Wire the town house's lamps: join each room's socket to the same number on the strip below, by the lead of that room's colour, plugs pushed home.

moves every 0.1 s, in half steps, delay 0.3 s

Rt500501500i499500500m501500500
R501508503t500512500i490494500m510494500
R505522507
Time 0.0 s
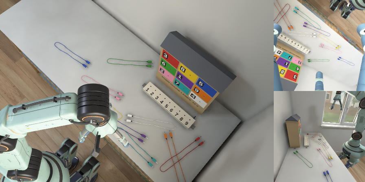C567 R478691300500600500419499558142t500418647i571541647m429541647e403672294

R508534511t500511500i491495500m509495500
R511542514499500497500t500507499i491495499m509495499
R512548517498500495500t500506500i491495500m509495500
R511552519496498494500t500505500i491495500m509495500
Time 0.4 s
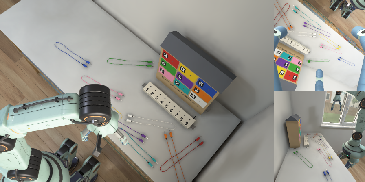C567 R479694301500600500419499558126t500429647i562535647m438535647e402672294

R512556520495498493500t500506500i490494500m510494500
R513560518494498490500t500507500i490494500m510494500
R513560518495498488500t500508500i490494500m510494500
R512558520495500488500t500508500i490494500m510494500
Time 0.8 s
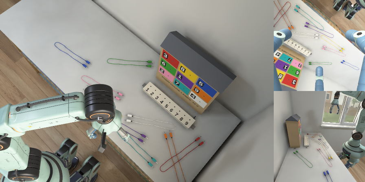C567 R481705304503600498418504557107t500436647i552530647m448530647e398671294

R512560520493500487500t500508500i490494500m510494500
R512558520493498487500t500508500i490494500m510494500
R512558520493498487500t500508500i489494500m511494500
R511560519493498487500t500511500i489494500m511494500
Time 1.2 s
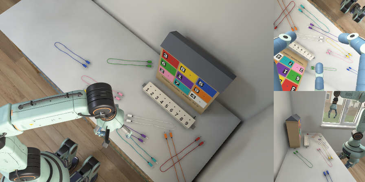C567 R484719309511599493418513556082t500446647i540523647m460523647e394671293

R511560519493498487500t500512500i489494500m511494500
R511560519491498487500t500512500i489494500m511494500
R512562520492498485500t500512500i495497500m505497500
R512560517492498485500t500513500i495497500m505497500
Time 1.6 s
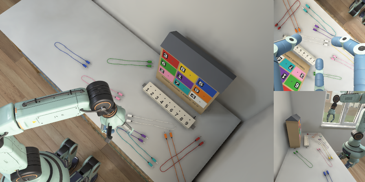C567 R487732313520597487419524554056t500457647i528516647m472516647e392671292

R510560516491498487500t500513500i497498500m503498500
R511560519491498487500t500505498i492495497m508495497
R512558517494498486500t500516493i477486487m523486487
R510560516494498486500t500507497i492495496m508495496
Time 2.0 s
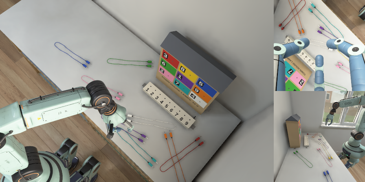C567 R490745316531593481422536551034t500472647i520512647m480512647e392671292

R510558516493498487500t500515494i485491491m515491491
R510558516493498487500t500495504i512508506m488508506
R511556514493498487500
R509556513493498487500t500491505i511508506m489508506
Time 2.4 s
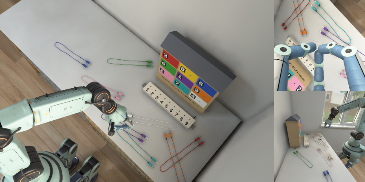C567 R492759320540588476425547547004t500485643i507503641m493503641e396671293

R509554513492498489500
R509554513494498490500
R511556514494498490500
R509556513494498490500
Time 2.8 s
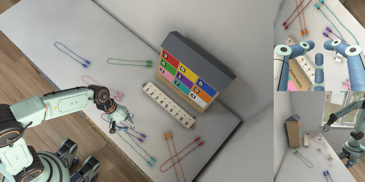C567 R495771323548583472429556543023t500480646i517510646m483510646e402673298

R512556513496498491500
R510558512496498491500
R511556510496498491500
R512556508496498491500
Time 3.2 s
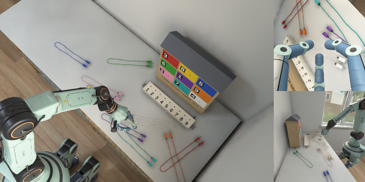C567 R497783326555578468433563539025t500479647i517510647m483510647e410676305

R511552505
R511546501497500496500
R511536496
R509530496
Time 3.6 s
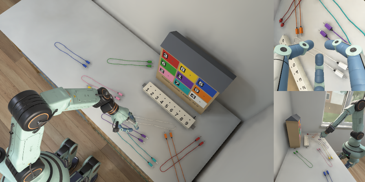C567 R499796328559573466437568536025t500479647i517510647m483510647e418682313

R504520496
R501508498
R500502500
hold
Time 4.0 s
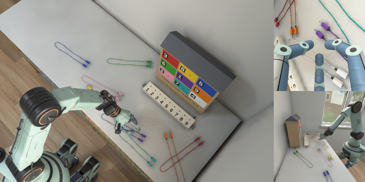C567 R502803327560572465437569536025t500479647i517510647m483510647e424686317

hold
R513514493
R532534480
R539540477
R531534482
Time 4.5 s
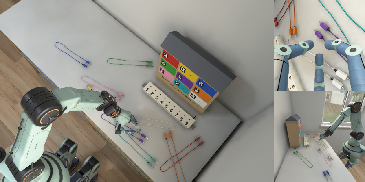C567 R502804327560572466437569536025t500479647i517510647m483510647e425687318

R522526488
R519518489
R513512491
hold
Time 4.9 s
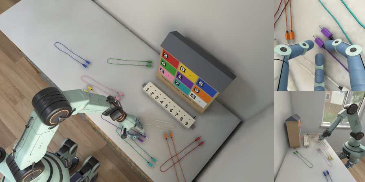C567 R509811323560572465437569536025t500479647i517510647m483510647e432692320

Ri502504502m498504502
Ri503505502m498505502
Rt500502500i502505502m499504502
R501508498t500505500i498501502m503501502
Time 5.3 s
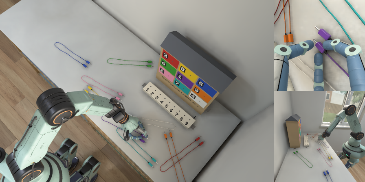C567 R511813322560572466437569536021t500479647i516507645m484507645e434694320

R499512497t500505500i497501501m503501501
R500514496t500505500i497501501m504500501
Rt500505500i496501501m505501501
Rt500505500
R501508498t500505500i501505502m500505501
R501500498t500501499i499504501m502504500
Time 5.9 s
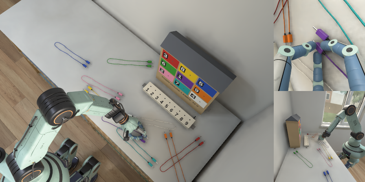C567 R511814321560572466438570536012t500485647i513503645m487503645e435694320

R501490498t500508496i491499497m511499496
R498466499t500514492i483494491m519493490
R498436499t500516491i478489486m523489485
R498442499
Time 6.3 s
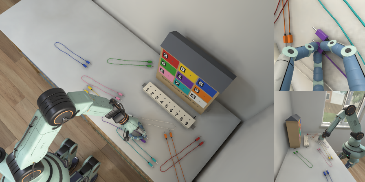C567 R511814321560572466437569536009t500489647i512504646m488504646e434694320

R500472500i479491486
hold
Rt500509495
hold
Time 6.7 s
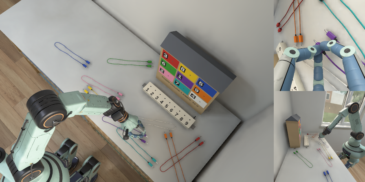C567 R511803321560572466437569536001t500496643i511503646m490503646e429688316

R493478505502504501500
R486448515506506501500
R477444536518514505500
R468462562530524511500
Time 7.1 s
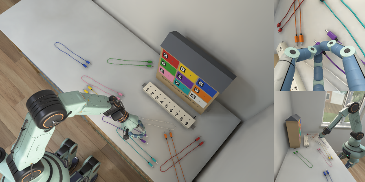C567 R511803321560572465437569536001t500496643i511503646m490503646e429688316

R467484579540532514500
R470498581546536516500
R477502576547538517500
R484502572549538518500
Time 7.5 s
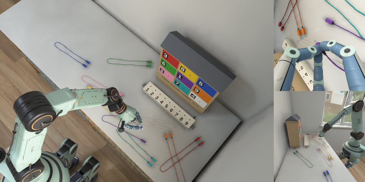C567 R505793331552580471441559555001t500496643i511503646m490503646e421683313

R492502574552538517500
R501500572550540516500
R513494567550540516500
R524492564550538516500
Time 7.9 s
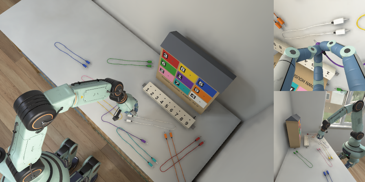C567 R500794349535593489456527586001t500496643i511503646m490503646e421683313

R535488560550538516500
R541486557550538516500
R549486554548538515500
R556486553548538515500
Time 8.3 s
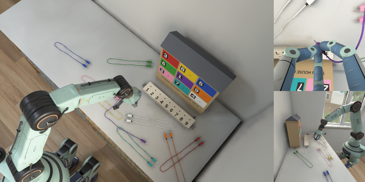C567 R503792364525596516484488598001t500496643i511503646m490503646e425685314

R561498556548536515500
R564518555545534514500
R551542546535526511500
R529558528521516506500
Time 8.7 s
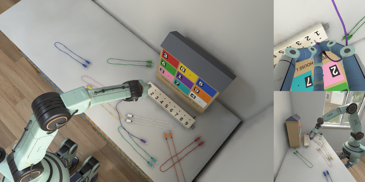C567 R514789378522588542514454588001t500496643i511503646m490503646e432689314

R512550513510508503500
R503526504
hold
hold
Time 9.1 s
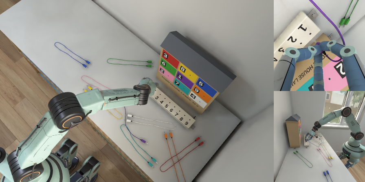C567 R522797387524579556532439573001t500496643i511503646m490503646e442698318

R501502498
R501508498
R498514499
R500514500
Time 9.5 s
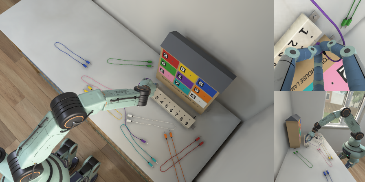C567 R522799387524579557532438572001t500496643i511503646m490503646e443700318

R502512501
R502512501
R500514500
R500510500
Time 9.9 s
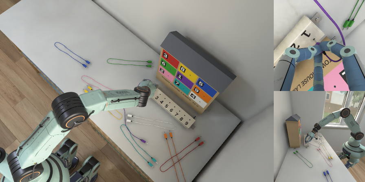C567 R522802387524579556532439572001t500496643i511503646m490503646e444701319

hold
hold
R499510502
R501516503
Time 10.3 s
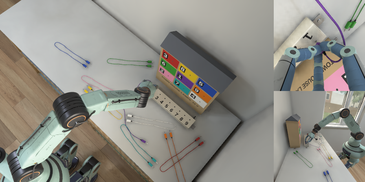C567 R523803387524579557532438572001t500497643i511503646m490503646e445702319

R501522503
R502524505
R502522505
R502516505
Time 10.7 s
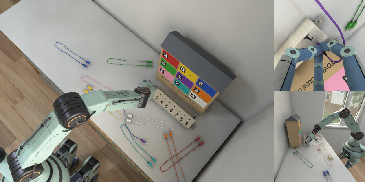C567 R523805387525579557532438572000t500497642i511504646m490503646e445702320

R503508504
R501500503
R501500503
hold
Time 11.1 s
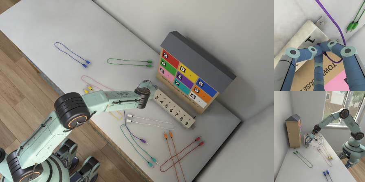C567 R522806387525579557532438572000t500498642i511504645m490504646e446703320

hold
R501500503t500506496i481492488m519492488
R501498503t500498500i490497495m510497495
R501496503t500488503i501504500m498504500
R500494500t500485504i505507501m494507501
R500490500t500485504i506508501m493508501
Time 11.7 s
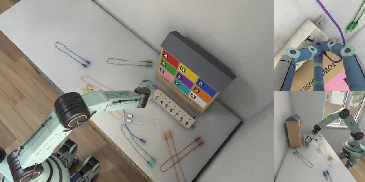C567 R523806387524579556532439572001t500497643i511503645m490503646e446703320

R500486500t500493502i505507501m494507501
Ri503503500m497502500
Ri501500500m500501500
R500500500i499499500m501499500
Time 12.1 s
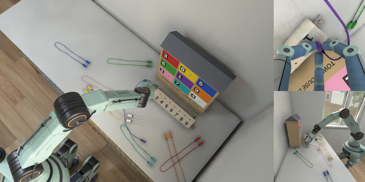C567 R523804387524579556532439572018t500483646i515508646m485508646e445702320

hold
hold
R489472481498498499500
R476446463493494496500
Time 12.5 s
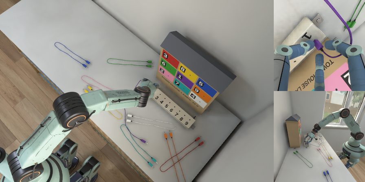C567 R523803387524579556532439572024t500480647i517510646m483510647e445702319

R455442464483480494500
R441452479471466495500
R436468494464458495500
R436484503461456494500
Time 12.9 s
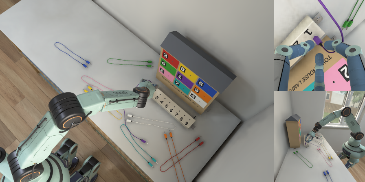C567 R520797383524580555529440574022t500480647i516510646m483510647e441697317

R436492510459454493500
R437496513457456492500
R441498515454458488500
R444500514454460485500
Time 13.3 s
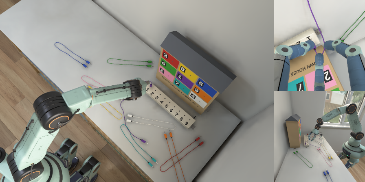C567 R506790380514590540502459591022t500480647i516510646m483510647e432690316

R444502514453460483500
R444504514454460479500
R444506514454462477500
R442510513454462475500
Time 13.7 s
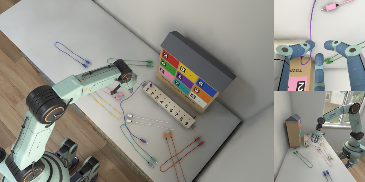C567 R493789383514598513469492595022t500480647i516510646m483510647e426690321

R441512515456460471500
R439516514456460471500
R441528510458460472500
R449542508460464473500
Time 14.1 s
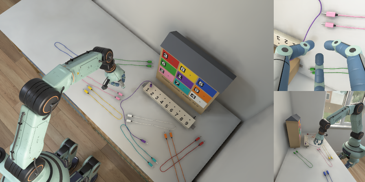C567 R481791385531594486445530578022t500480647i516510646m483510647e419691329

R472554502467476481500
R497556496479488492500
R507538495490496497500
hold
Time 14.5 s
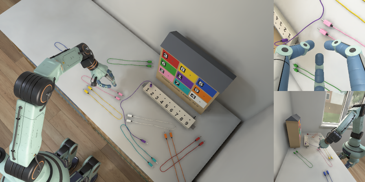C567 R469796387556577471436563544022t500480647i516510646m483510647e412695338

hold
R500500500500500500500
R505504498
R523520489
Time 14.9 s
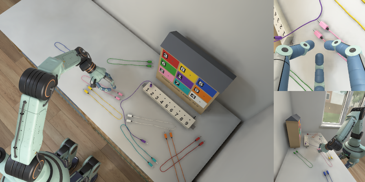C567 R469804386561572467437569534022t500480647i516510646m483510647e412701344

R540536478500502500500
R540540478
R528532485
R519522489
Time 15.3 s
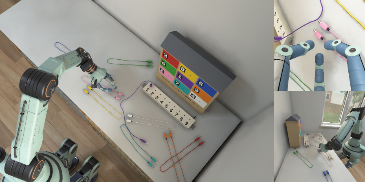C567 R471806385561572467437570534022t500480647i516510646m483510647e414701344

R516512490
R510508494
R505506498i501501501
Ri502502501
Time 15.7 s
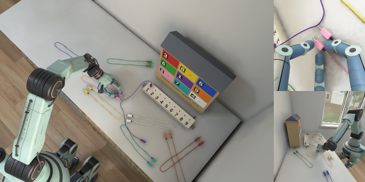C567 R478813381561572466437570535022t500480647i516509646m484509646e418705346

Ri502503502m498503502
Rt500506499i498501501m502500501
R501508498i497500501m503500501
R500514496t500506500i496500501m504499501
Rt500505500i496500501m504500501
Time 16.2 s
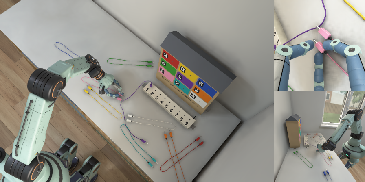C567 R479813381561572466437569535019t500480647i515507645m485507646e418705345

Rt500504500i501504501m500504501
Rt500505500
Rt500504498i496502499m506502498
R501498498t500509495i488497495m514497494
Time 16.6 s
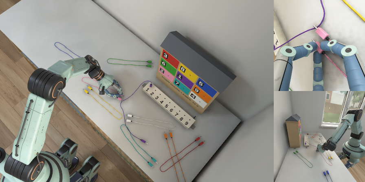C567 R479814380561572467437570535009t500487647i512503645m487503646e418705346

R501484498t500506496i490498497m511498496
R501456498t500505497i490497496
R498432499t500503498i489497495m511496495
R498450499t500504498i488496494m512496494
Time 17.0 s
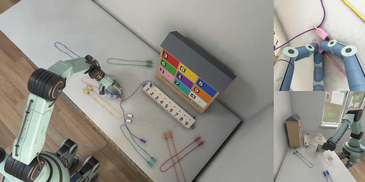C567 R479814380561572466437570535006t500491646i511504645m488504646e418705345

R500482500t500505497i487496493m513495493
Ri486495492m514495492
Rt500506497i485494492m515494492
R500496500t500506497i484494491m516494491
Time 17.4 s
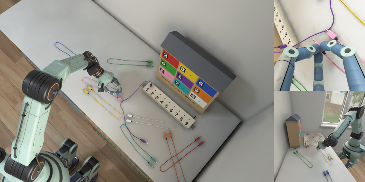C567 R479803380561572467437569535004t500494644i511503646m489503646e417699341

R498468499504502502500t500507496m517493490
R499436493510508503500t500507496i482493490m518493489
R521428468523518507500t500508495i481493489m519492488
R548438441536528514500i480492488m520492487
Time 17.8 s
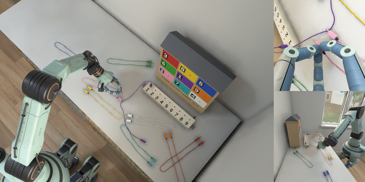C567 R479803380561572466437570535002t500495644i511503645m489503646e416699341

R561452432546536516500t500509495i479492487m521492487
R565462434549538518500m522492486
R564472445547538517500
R566474457547538517500
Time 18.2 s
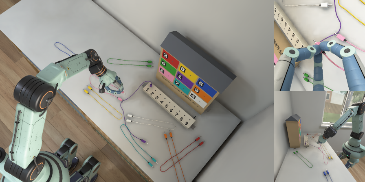C567 R483789373552580472439558554002t500496643i510503645m489503646e416689328

R572476473548538515500i479492486
R574480490548538515500
R570484513548536515500
R568488530550538516500
